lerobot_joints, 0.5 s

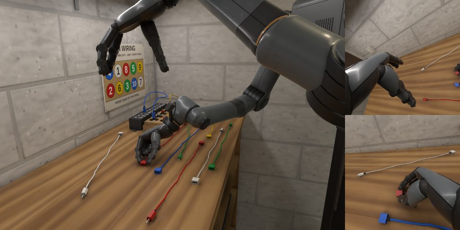R joints 11 21 -37 96 0 -50 97, 598 -60 875, 24 63 -74, 85 -51 -16, 3, tips 14 33 123, 25 59 125, 6 45 64, -14 42 57. L joints 48 46 -28 119 43 -102 53, 586 152 1189, 0 0 -100, -100 0 0, 96, tips 17 13 122, 29 -106 123, 6 -107 125, -18 -107 121. Torso joints 743. Base. Camera 530 670 1226, -3 -96 -27, -100 4 -2
{"right_j1.pos": 10.8, "right_j2.pos": 20.9, "right_j3.pos": -37.2, "right_j4.pos": 96.2, "right_j5.pos": 0.2, "right_j6.pos": -50.1, "right_j7.pos": 96.5, "right_grip.pos": 3, "right_thumb_x.pos": 14.2, "right_thumb_y.pos": 33.0, "right_thumb_z.pos": 122.7, "right_index_x.pos": 24.6, "right_index_y.pos": 59.5, "right_index_z.pos": 124.5, "right_middle_x.pos": 5.6, "right_middle_y.pos": 44.7, "right_middle_z.pos": 63.9, "right_ring_x.pos": -13.5, "right_ring_y.pos": 42.3, "right_ring_z.pos": 56.6, "left_j1.pos": 47.8, "left_j2.pos": 45.6, "left_j3.pos": -27.6, "left_j4.pos": 118.9, "left_j5.pos": 42.7, "left_j6.pos": -102.1, "left_j7.pos": 52.6, "left_grip.pos": 100, "left_thumb_x.pos": 16.9, "left_thumb_y.pos": 12.6, "left_thumb_z.pos": 122.0, "left_index_x.pos": 29.1, "left_index_y.pos": -106.0, "left_index_z.pos": 123.5, "left_middle_x.pos": 5.6, "left_middle_y.pos": -106.9, "left_middle_z.pos": 124.6, "left_ring_x.pos": -18.0, "left_ring_y.pos": -107.0, "left_ring_z.pos": 121.0, "t1.pos": 742.6, "forward.pos": 0.0, "left.pos": 0.0, "turn_left.pos": 0.0}

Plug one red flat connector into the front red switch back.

{"right_j1.pos": 15.5, "right_j2.pos": 23.8, "right_j3.pos": -38.3, "right_j4.pos": 102.6, "right_j5.pos": 2.4, "right_j6.pos": -58.8, "right_j7.pos": 92.6, "right_grip.pos": 0, "right_thumb_x.pos": 17.7, "right_thumb_y.pos": 42.1, "right_thumb_z.pos": 120.7, "right_index_x.pos": 23.6, "right_index_y.pos": 48.9, "right_index_z.pos": 121.0, "right_middle_x.pos": 5.6, "right_middle_y.pos": 44.9, "right_middle_z.pos": 63.7, "right_ring_x.pos": -13.4, "right_ring_y.pos": 42.5, "right_ring_z.pos": 56.4, "left_j1.pos": 47.9, "left_j2.pos": 45.5, "left_j3.pos": -27.7, "left_j4.pos": 118.9, "left_j5.pos": 42.6, "left_j6.pos": -102.1, "left_j7.pos": 52.7, "left_grip.pos": 100, "left_thumb_x.pos": 16.9, "left_thumb_y.pos": 12.6, "left_thumb_z.pos": 122.0, "left_index_x.pos": 29.1, "left_index_y.pos": -106.0, "left_index_z.pos": 123.5, "left_middle_x.pos": 5.6, "left_middle_y.pos": -106.9, "left_middle_z.pos": 124.6, "left_ring_x.pos": -18.0, "left_ring_y.pos": -107.0, "left_ring_z.pos": 121.0, "t1.pos": 742.9, "forward.pos": 0.0, "left.pos": 0.0, "turn_left.pos": 0.0}
